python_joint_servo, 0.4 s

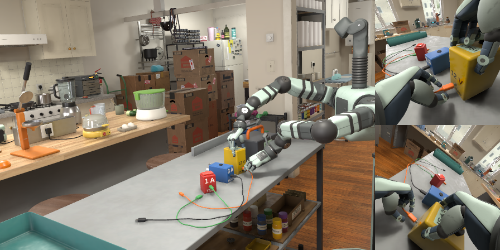R joints 111 3 48 64 15 -24 -40, 615 63 100, -12 22 -97, 76 65 5, 39, tips 10 1 104, 12 68 108, 5 39 57, -9 36 47. L joints 83 36 86 107 58 55 20, 577 101 33, 42 -48 -77, -76 -65 0, 10, tips 13 -23 104, 13 -55 105, 6 -36 62, -8 -34 55. Torso joints 689. Base. Camera 743 1673 573, 6 -98 -20, -100 -5 -7
right.servo_j([1.942, 0.060, 0.838, 1.115, 0.262, -0.413, -0.694])
right.gripper.move(0.039)
right.move_thumb(0.010, 0.001, 0.104)
right.move_index(0.012, 0.068, 0.108)
right.move_middle(0.005, 0.039, 0.057)
right.move_ring(-0.009, 0.036, 0.047)
left.servo_j([1.455, 0.629, 1.507, 1.862, 1.011, 0.957, 0.349])
left.gripper.move(0.010)
left.move_thumb(0.013, -0.023, 0.104)
left.move_index(0.013, -0.055, 0.105)
left.move_middle(0.006, -0.036, 0.062)
left.move_ring(-0.008, -0.034, 0.055)
torso.move(0.689)
base.move(0.000, 0.000, 0.000)

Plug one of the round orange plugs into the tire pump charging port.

right.servo_j([1.902, 0.032, 0.826, 1.079, 0.279, -0.449, -0.685])
right.gripper.move(0.024)
right.move_thumb(0.016, 0.046, 0.095)
right.move_index(0.015, 0.035, 0.101)
right.move_middle(0.005, 0.038, 0.055)
right.move_ring(-0.009, 0.035, 0.048)
left.servo_j([1.455, 0.640, 1.495, 1.850, 0.972, 0.945, 0.314])
left.gripper.move(0.002)
left.move_thumb(0.013, -0.028, 0.104)
left.move_index(0.013, -0.048, 0.105)
left.move_ring(-0.008, -0.033, 0.055)
torso.move(0.688)
